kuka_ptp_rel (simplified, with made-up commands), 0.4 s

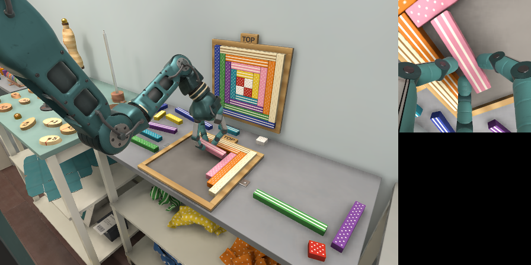R joints -34 18 93 -39 -91 -122, 474 175 44, 3 -4 -100, -85 53 -5, 24, tips 0 -18 151, 22 13 153, -15 9 151. Torso joints 689. Base. Camera 216 -421 472, 31 80 -52, 93 -38 -3

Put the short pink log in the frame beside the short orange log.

PTP_REL {A1 -3.67, A2 0.12, A3 -6.04, A4 -7.54, A5 1.98, A6 4.93}
GRIP(8.9)
